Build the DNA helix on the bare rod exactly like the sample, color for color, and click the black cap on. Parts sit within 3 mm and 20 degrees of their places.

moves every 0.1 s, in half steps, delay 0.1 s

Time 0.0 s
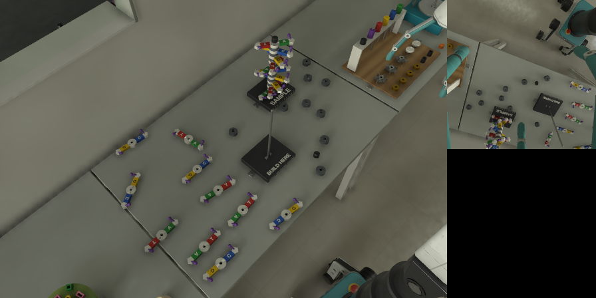C557 R624681434500600500419500441175t500404700i583548700m417548700e709608408

R499498496
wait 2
R501500497499500503500
R502502499e517522496
R504506499499500506500e522526493
R506508498500500507500e523530491
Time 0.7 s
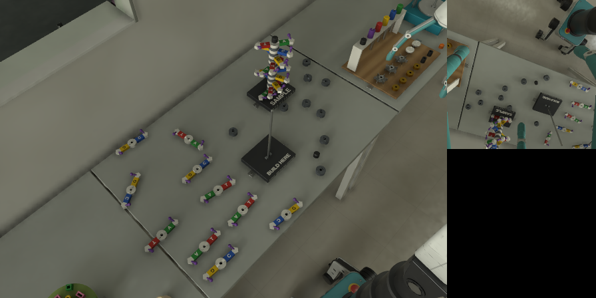C557 R624681434499600500419499441175t500404700i583548700m417548700e709609408

R506510498498500508500e528538491
R505512497498500511500e529544490
R502516499496500512500e532552490
R498518497497498514500e533560492
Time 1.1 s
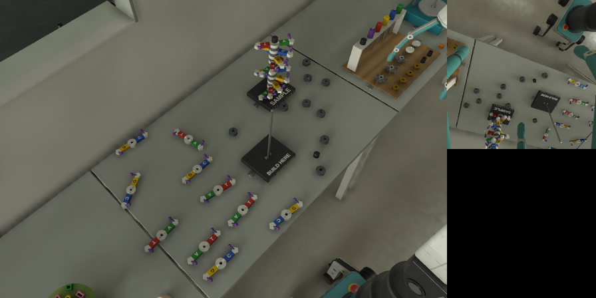C557 R625683434494600498419494441175t500404700i583548700m417548700e713613406

R494522495497498517500e533568492
R488524493497494517500e530568494
R480528489496492519500e525576497
R472530488495490521500e517580503
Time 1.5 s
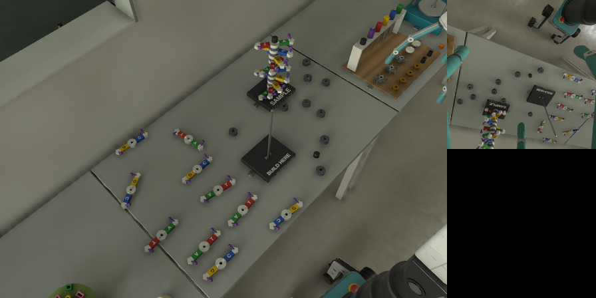C557 R624687434485599496421485440175t500404700i583548700m417548700e717621405

R461530483496488522500e516590506
R453530481496486522500e508590512
R441528477497482524500e496586519
R429526474497478524500
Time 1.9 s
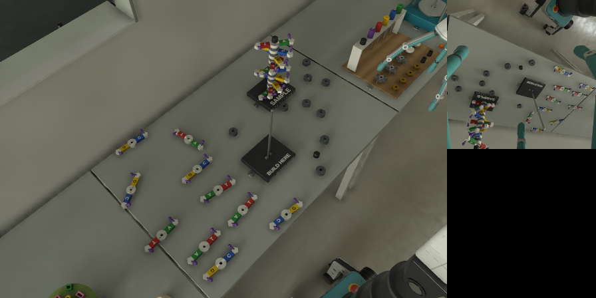C557 R618692431473596492428474436175t500404700i583548700m417548700e720634406

R418522469497474524500
R412518463499472523500
R407514457501470523500e465548534
R402510453503466522500e460532537
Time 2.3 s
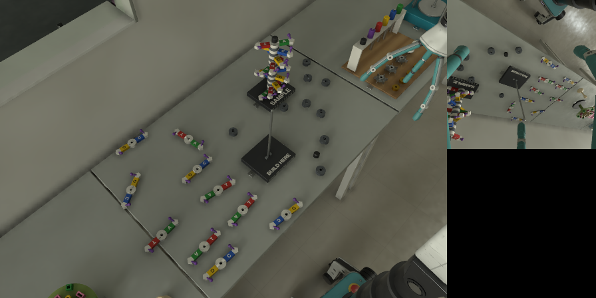C557 R605696426462591486442465427175t500404700i583548700m417548700e715650411

R399504445505464521500e457518539
R399502441506462520500e446522545
R401500437507460517500e436514549
R403498433510458515500e430508550
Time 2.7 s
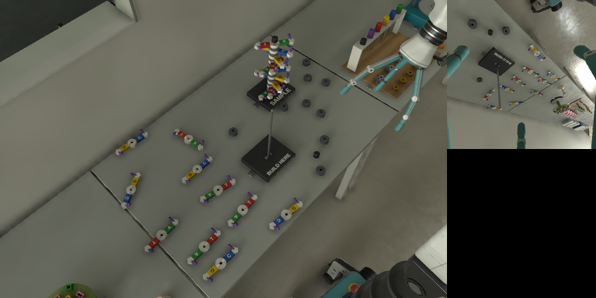C557 R588697418455587480462461416175t500404700i583548700m417548700e706656419

R409494431513458513500e427494550
R417494428515456511500e425484546
R424494428516458509500e428474544
R434496432518458505500e427466543
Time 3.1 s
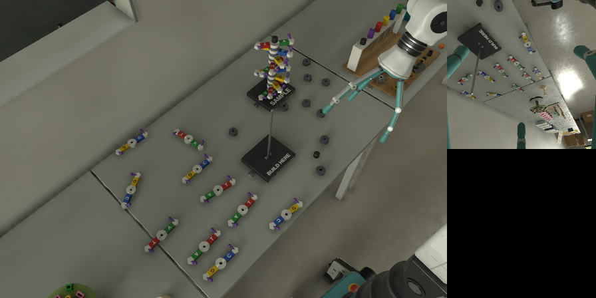C557 R574697407455586475486466407175t500404700i583548700m417548700e693657428

R441500436519460504500e431458538
R449502440520462501500e431450533
R460504445522464500500e436448527
R469504451520466498500e440442522
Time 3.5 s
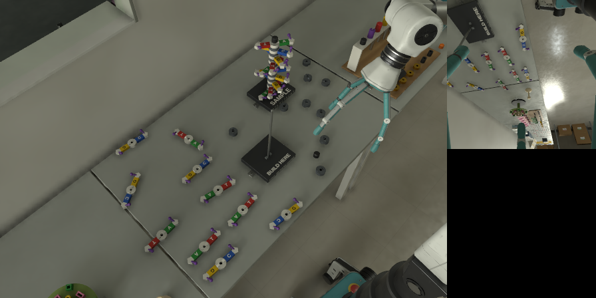C557 R565697397459588475507475403175t500404700i583548700m417548700e680651435

R476506458522468497500e448442516
R481508465521472495500e453438513
R485510471521474495500e458444509
R490510478519476496500e463446503
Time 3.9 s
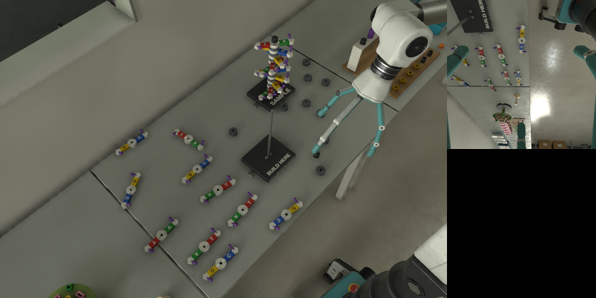C557 R561699391465591478524486404175t500404700i583548700m417548700e669641439

R494508485518480495500e472450502
R497508488515484494500e476454500
R499506491514486495500e478458496
R500506493512488497500e485466496
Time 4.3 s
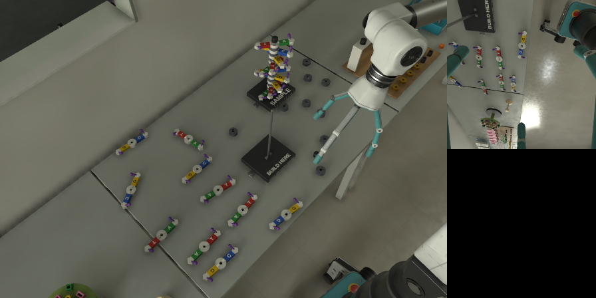C557 R560701389469594484534495406175t500404700i583548700m417548700e662632440

R501504494509490496500
R501504494508492497500e496482498
hold
hold
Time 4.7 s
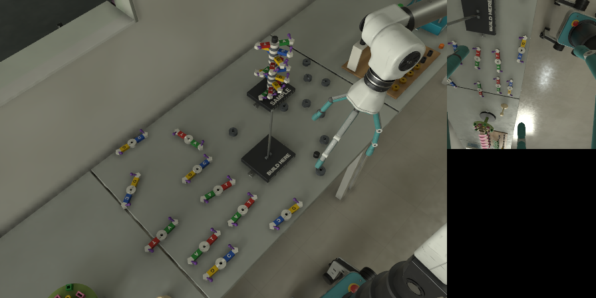C557 R561702389472595487540499408175t500404700i583548700m417548700e659627439

hold
R501498497
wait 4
R498496494
hold
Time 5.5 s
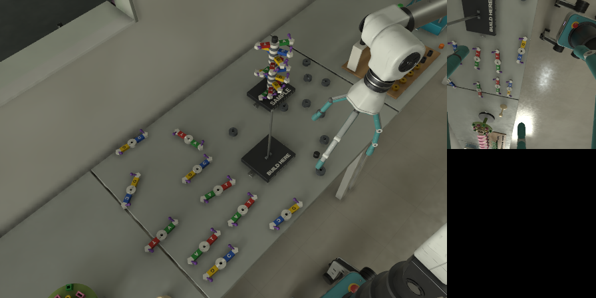C557 R561702389472595487540500408175t500404700i583548700m417548700e658626439

hold
hold
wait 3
R499496496e508506497
Re509510496
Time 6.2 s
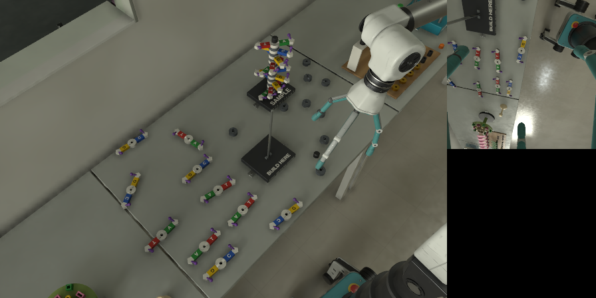C557 R561702389472595487540500408175t500404700i583548700m417548700e658626439

Re509516496
Re512520497
Re511524498
Re511526498
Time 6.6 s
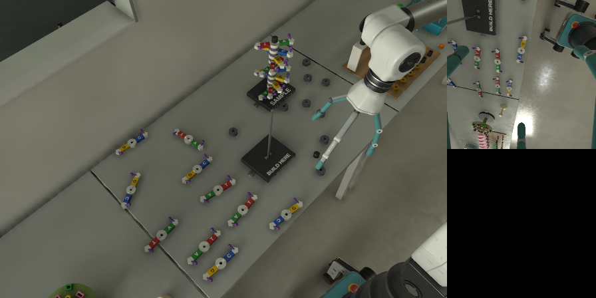C557 R561702389472595488540500408175t500404700i583548700m417548700e658627439

Re511528498
Re511530498
Re509530496
R499496498e508534497
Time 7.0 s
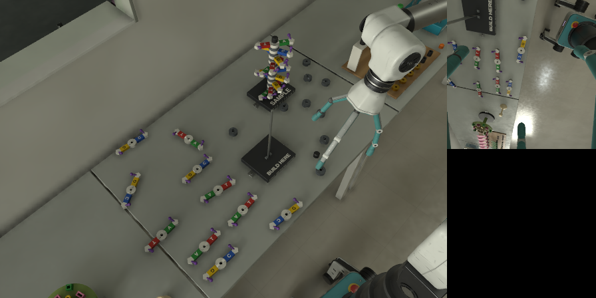C557 R561702389472595488540500408175t500404700i583548700m417548700e659631439

Re508534497
Re506536498
Re506536498
Re504538499
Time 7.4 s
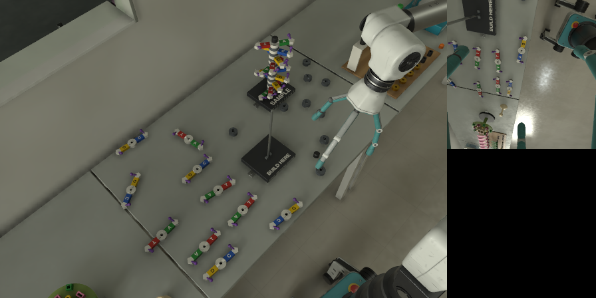C557 R561701389472595488540500408175t500404700i583548700m417548700e659636438

Re504538499
R499498496e503538501
Re501538502
Re501536502
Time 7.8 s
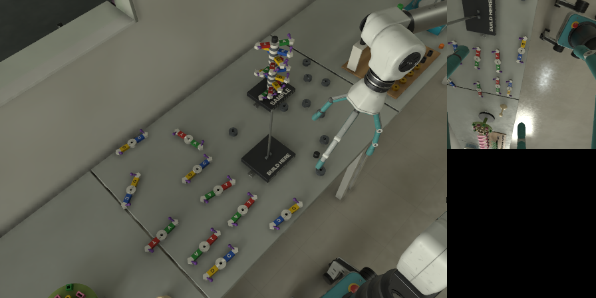C557 R561701389472595488540500408175t500404700i583548700m417548700e658641438

Re501536502
Re501534502
R501500497e501530502
Re502524503
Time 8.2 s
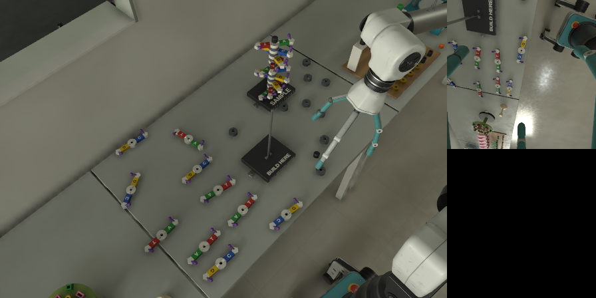C557 R561701389472595488540500408175t500404700i583548700m417548700e658646438

Re504520502
R498500497
R498500497
hold
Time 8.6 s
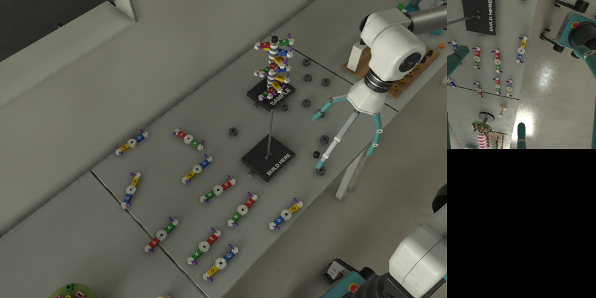C557 R561702389472595488540500408175t500404700i583548700m417548700e657649439

hold
hold
hold
B502500501
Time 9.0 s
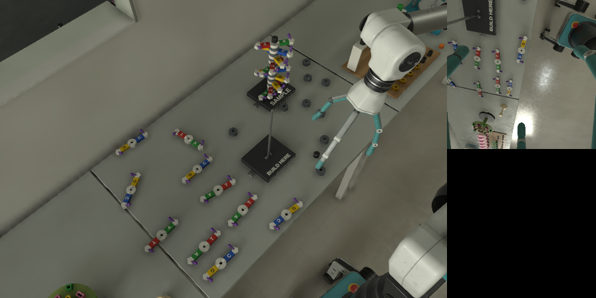C557 R561701389472595488540500408175t500404700i583548700m417548700e657649439

B512498507
B527495515
B541493522
B550492527
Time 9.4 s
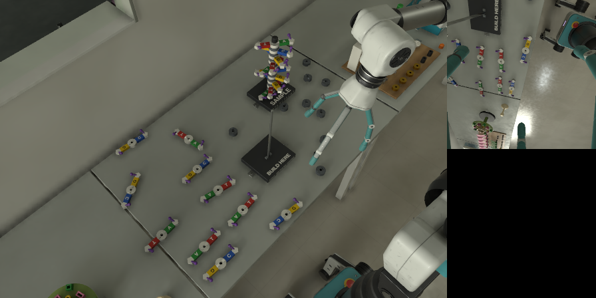C557 R555701394472595487543500410175t500404700i583548700m417548700e652649445

B554491530
B552492530
B546493526
B535495519
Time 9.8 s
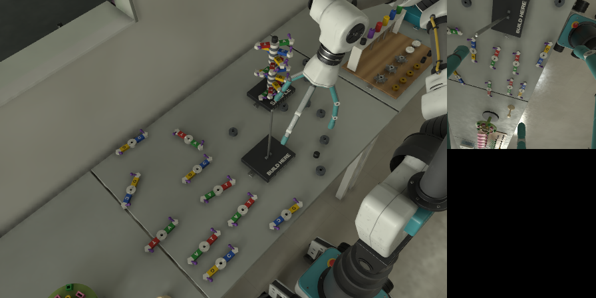C557 R537702410474595484551499414175t500404700i583548700m417548700e630649468

B520497511
hold
hold
hold
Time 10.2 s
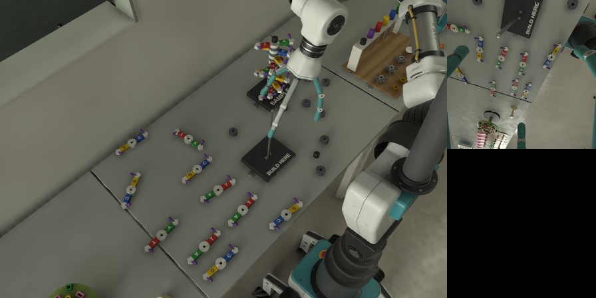C557 R531702414475595483553499415175t500404700i583548700m417548700e618648478

hold
hold
hold
hold
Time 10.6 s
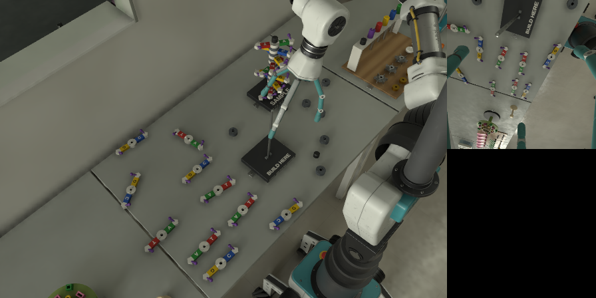C557 R531702414474595484553500415175t500404700i583548700m417548700e619649478

hold
R487514495t500502500i498499500m502499500
R473532489t500508500i493496500m507496500
R450562481t500512500i490494500m510494500
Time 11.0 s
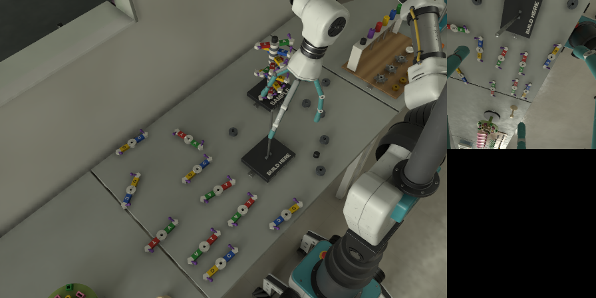C557 R530703414474595484553500415175t500406700i581547700m419547700e619649478

R430586475t500511500i490495500m510495500
R416608470t500511500i490495500m509495500
R407618467t500511500i491495500m509495500
R402624463t500511500i491494500m509494500e392540494
